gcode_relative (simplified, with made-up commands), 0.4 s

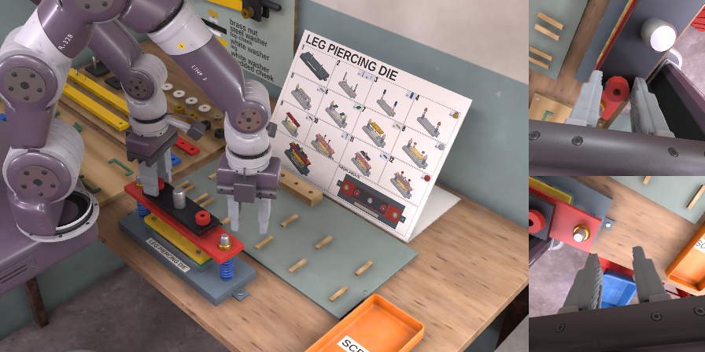R 289 -397 171, -1 0 -100, 58 -81 0, 36. L 279 -158 130, 0 0 -100, -94 -33 0, 34. Base. Camera -305 -1026 934, 56 56 -61, 70 -71 0

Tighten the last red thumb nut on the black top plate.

T2 G91 G1 X-0.2 Y1.0 Z0.1 A-0.3 B-0.2 C-5.1 S0.2
